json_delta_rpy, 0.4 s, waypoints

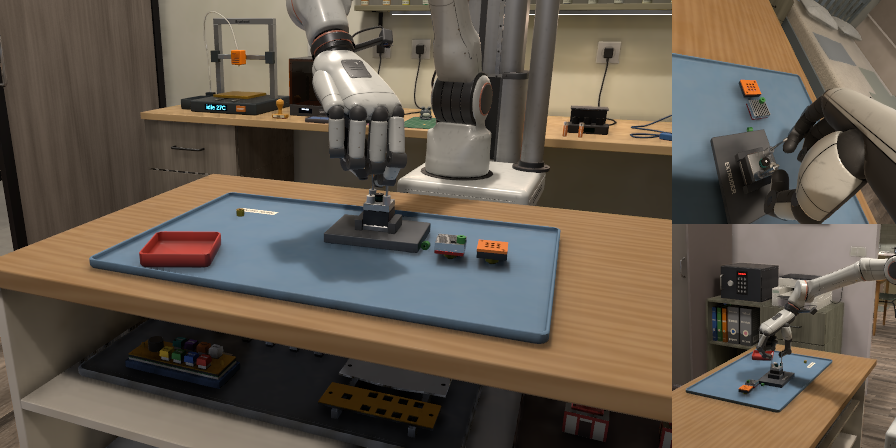R 679 19 91, -1 -1 -100, 63 78 -1, 15, tips 24 40 154, 25 91 157, 9 62 105, -14 57 94, -30 55 84. Base. Camera 1500 342 312, -87 -40 -30, -42 91 1

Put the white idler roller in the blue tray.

{"arm": {"position": {"x": -0.3, "y": 0.1, "z": -5.8}, "rotation": {"roll": -0.1, "pitch": 0.1, "yaw": -0.2}, "grip": 0.05, "thumb": {"thumb_x": 0.2, "thumb_y": 4.5, "thumb_z": -0.1}, "index": {"index_x": 0.0, "index_y": -5.5, "index_z": -0.8}, "middle": {"middle_x": -0.2, "middle_y": 0.6, "middle_z": -0.1}, "ring": {"ring_x": 0.0, "ring_y": 0.0, "ring_z": -1.5}, "little": {"little_x": 0.4, "little_y": 0.0, "little_z": 0.0}}, "base": {"forward": -0.4, "left": 0.0, "turn_left": 0.0}}
